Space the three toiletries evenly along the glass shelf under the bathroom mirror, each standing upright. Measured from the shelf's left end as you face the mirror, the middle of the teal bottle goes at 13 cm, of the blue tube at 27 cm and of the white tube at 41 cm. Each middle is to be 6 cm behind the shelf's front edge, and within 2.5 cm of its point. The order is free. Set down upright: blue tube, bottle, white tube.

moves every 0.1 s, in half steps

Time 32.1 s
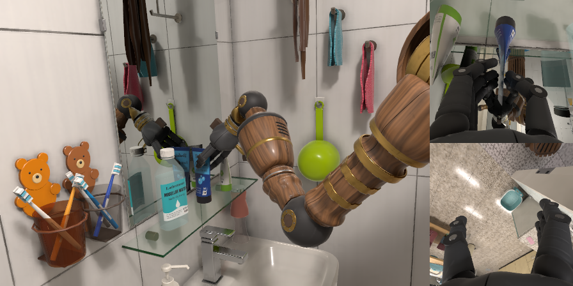C512 R758526511500600500404500473126t500425645i523574647m500574647r477574647e776481428 L487567497440571537448500415014t500517645i523484647m500485647r477487647e538576408

Lt500496499i500502500m500501500r500502499
Lt500490497i500505499m500502499r500505498
Lt500486495i500507498m500504498r500507498
Lt500486494i500507497m500506497
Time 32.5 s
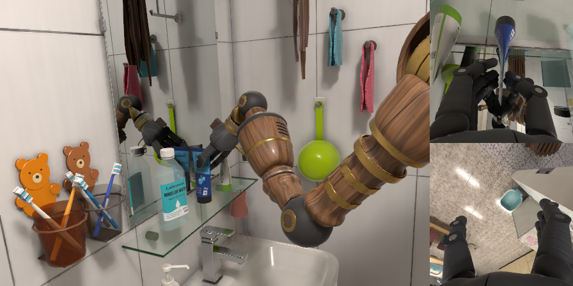C512 R758526511500600500404500473126t500425645i523574647m500574647r477574647e776481428 L487567498440571537448500415012t500516645i523484647m500486647r477488646e538576409

Lt500487495r500507498
Li500508497
L498498496
L498490496
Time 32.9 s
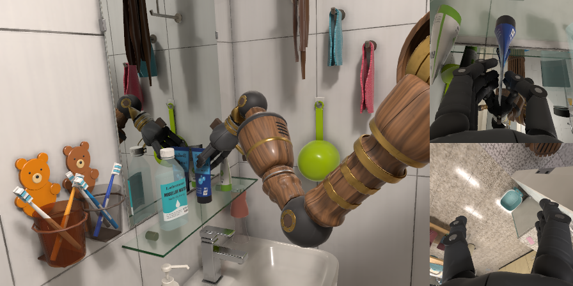C512 R758526511500600500404500472126t500425645i523574647m500574647r477574647e776481428 L487567497440571537448500415012t500515645i523485646m500486646r477488647e538576408

L500482498
L502478500
L502480500
L500486500
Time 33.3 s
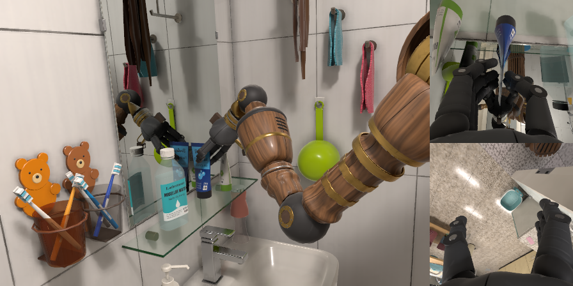C512 R758526511500600500404500472126t500425645i523574647m500574647r477574647e776481428 L487563497440571537448500415012t500515645i523485646m500486646r477488647e537575410

R500500500
hold
hold
L499500492500502500500
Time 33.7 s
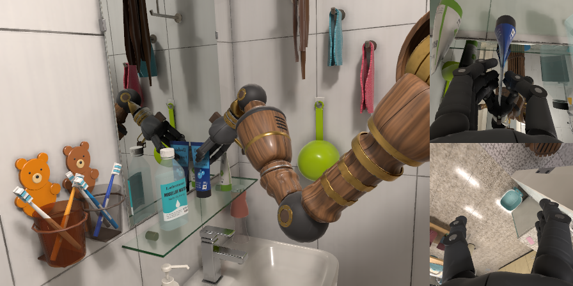C512 R758526511500600500404500473126t500425645i523574647m500574647r477574647e776481428 L487563497440571537448500415012t500515645i523485646m500486646r477488647e537574410

L499498482500504500500
R500498496 L496498468500506500500
L493504463500508500500
L492512471500506498500
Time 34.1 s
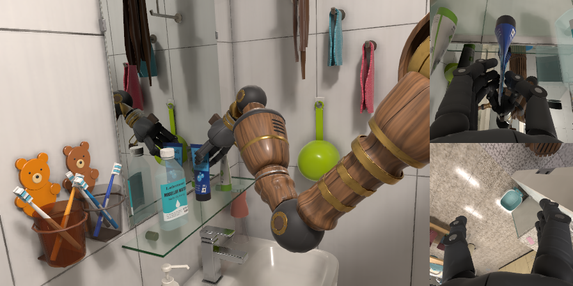C512 R758526511500600500404500472126t500425645i523574647m500574647r477574647e776480428 L486563492441571539444500417012t500515645i523485646m500486646r477488647e532575403

L493516481500504498500r500508497
L497516492
L500514496
L502508498
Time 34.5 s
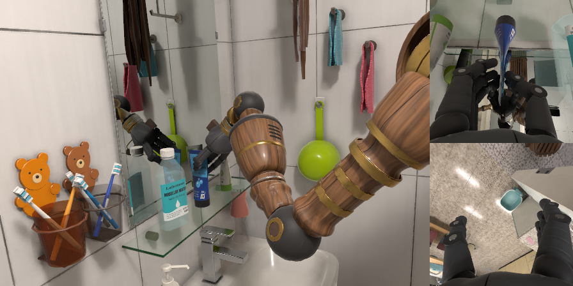C512 R758526511500600500404500472126t500425645i523574647m500574647r477574647e776480428 L485567489443571540443501418012t500515645i523485646m500486646r477488647e529576397

L502504498
hold
hold
hold
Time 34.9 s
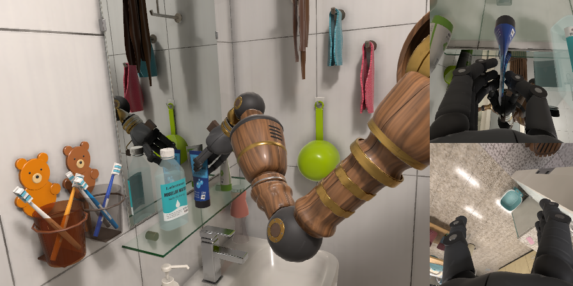C512 R758526511500600500404500472126t500425645i523574647m500574647r477574647e776481428 L485567489443571541443501418012t500515645i523485646m500486646r477488646e530576397

hold
Lt500491497i500506498m500504499r500506498
Lt500497499i500502499m500501499r500502499
Lt500501500i500499500m500499500r500499500
Lt500502500i500498500m500498500r500498500
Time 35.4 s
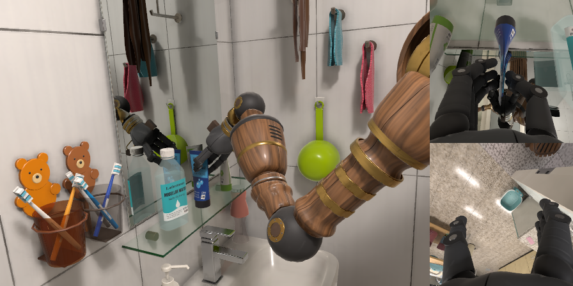C512 R758526511500600500404500472126t500425645i523574647m500574647r477574647e776481428 L486567489443571541443501418014t500516645i523484647m500485646r477487647e530576397

Lt500503500i500497500m500497500r500497500
Lt500504500i500496500m500496500r500496500
R500498498 Lt500513500i500488500m500488500r500486500
R502498498 Lt500511500i500491500
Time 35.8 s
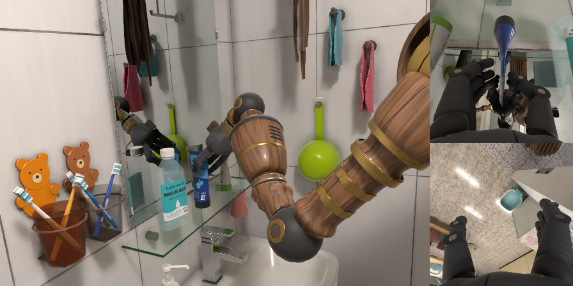C512 R758526511500600500404500472126t500425645i523574647m500574647r477574647e776481428 L485567489443571540443501418029t500524645i523476647m500478646r477479647e530576397

Li500493500
hold
hold
hold
L500498496
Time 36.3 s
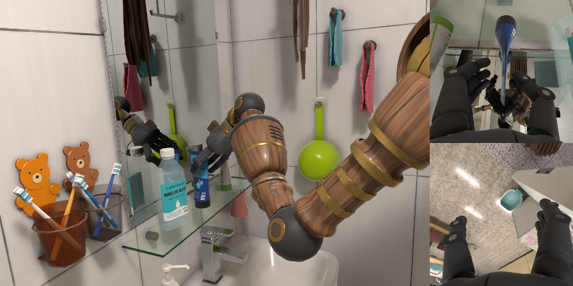C512 R758526511500600500404500473126t500425645i523574647m500574647r477574647e776481428 L486567489443571541443500418040t500529645i523472647m500472646r477472647e530576397

R498500500 L507492490
L517484485
L534474476502500502500
L551464464502500504500
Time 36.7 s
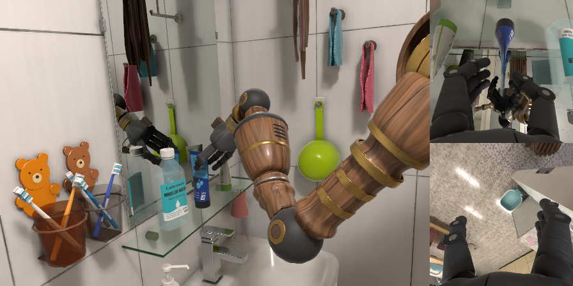C512 R758526511500600500404500473126t500425645i523574647m500574647r477574647e776481428 L490564486442571541443501418040t500530645i523472647m500472646r477472647e530577396

L564460453504500506500
L572464447505500508500
L578472446507500513500
L576480447509500515500
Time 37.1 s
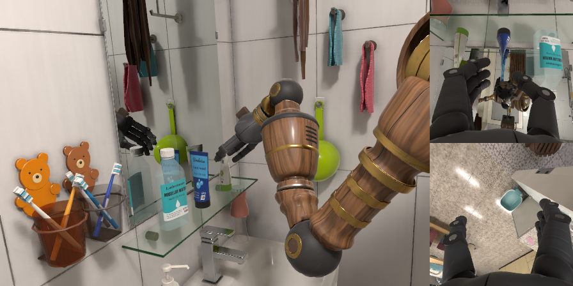C512 R758526511500600500404500472126t500425645i523574647m500574647r477574647e776481428 L505556475438565544442500419040t500530645i523472647m500472646r477472647e540584394

R502500500 L566488455509498513500
L551492464507498511500
L534496474505498508500
L519500485
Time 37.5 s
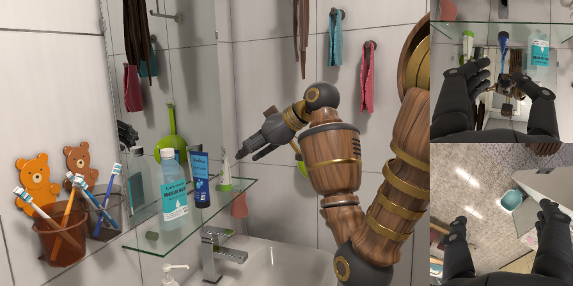C512 R758526511500600500404500472126t500425645i523574647m500574647r477574647e776481428 L517554467433557548443501418040t500530645i523472647m500472646r477472647e561592392

L507500492500500502500
L500500498500500502500
hold
hold
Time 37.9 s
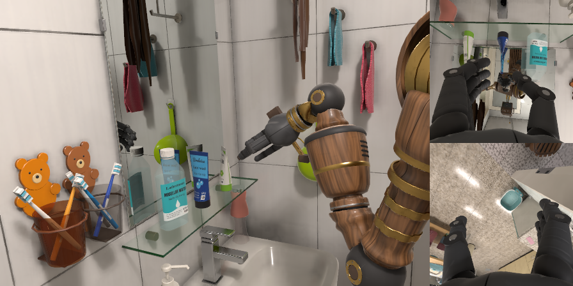C512 R758526511500600500404500473126t500425645i523574647m500574647r477574647e776481428 L518554467432556548443500418040t500530645i523472647m500472646r477472647e564593392

R502498498 L500498498
R502498496
R498500500 L498500498
R496500504
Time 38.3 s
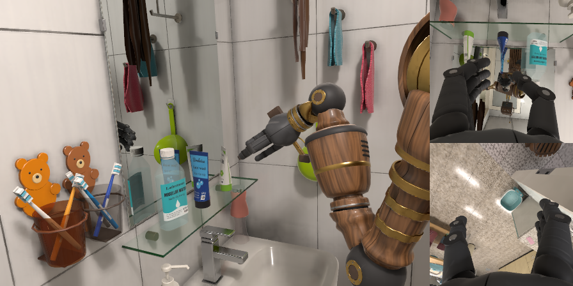C512 R758526511500600500404500472126t500425645i523574647m500574647r477574647e776481428 L518554466432555548443500418040t500530645i523472647m500472646r477472647e564593391

hold
hold
hold
hold
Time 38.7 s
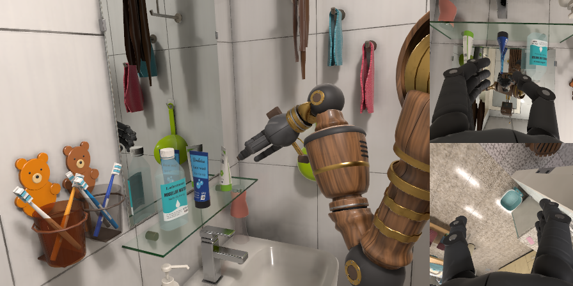C512 R758526511500600500404500472126t500425645i523574647m500574647r477574647e775480428 L518554467432556548443500418040t500530645i523472647m500472646r477472647e564593391

hold
hold
hold
hold
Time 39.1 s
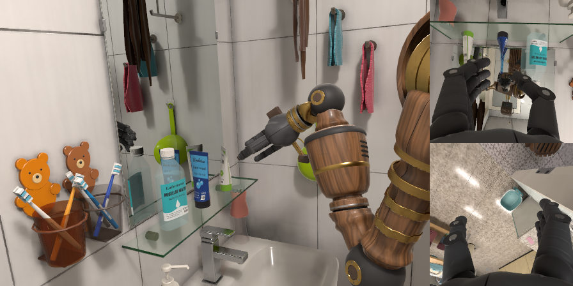C512 R758526511500600500404500472126t500425645i523574647m500574647r477574647e776480428 L518554466432556548443500418040t500530645i523472647m500472646r477472647e564593391

hold
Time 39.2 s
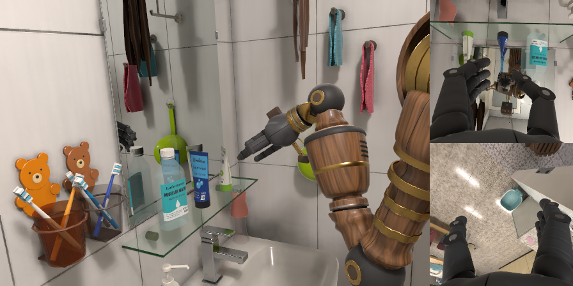C512 R758526512500600500404500472126t500425645i523574647m500574647r477574647e776480428 L517554467432556548443500418040t500530645i523472647m500472646r477472647e564593391

hold
hold
hold
hold
hold
hold
hold
hold
hold
hold
hold
hold
hold
hold
hold
hold
hold
hold
hold
hold
hold
L502498498
hold
hold
hold
hold
hold
hold
hold
R500500500
hold
hold
hold
R500498498
hold
hold
hold
hold
hold
hold
hold
hold
hold
hold
hold
hold
hold
R500498498
hold
R498500500
hold
hold
hold
hold
R502498498
R502498496
hold
R500500500
hold
hold
hold
hold
hold
hold
hold
hold
hold
hold
hold
hold
hold
hold
L500498498
R500498498
R500500500
R502500500
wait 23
R498498500
hold
R500498498 L500500498
R498500502 L498500500
hold
L498500500
hold
hold
L502498500
hold
hold
L500500500
hold
hold
hold
R500500500
hold
hold
hold
hold
hold
hold
hold
R500498498 L500498498
L500500502
R500500500
done
